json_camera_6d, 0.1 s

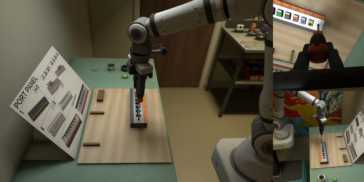R 9 -11 777, -3 80 60, 42 55 -72, 31. Base. Camera 674, 3 -80 -60
{"arm": {"position": [0.009, -0.011, 0.777], "rotation": [0.907, -0.233, 0.352, 0.421, 0.555, -0.718], "gripper": 0.031}, "base": [0.000, 0.000, 0.000]}

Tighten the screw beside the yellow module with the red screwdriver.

{"arm": {"position": [0.007, -0.010, 0.778], "rotation": [0.942, -0.184, 0.282, 0.336, 0.573, -0.748], "gripper": 0.026}, "base": [0.000, 0.000, 0.000]}
